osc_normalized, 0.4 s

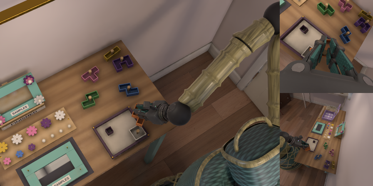R 466 147 140, 49 35 -80, 58 -81 0, 12. Camera 19 475 1532, 34 -23 -91, -37 -92 10

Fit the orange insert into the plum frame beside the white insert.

[-0.239, 0.339, -0.020, 0.017, 0.006, -0.638, 1.00]
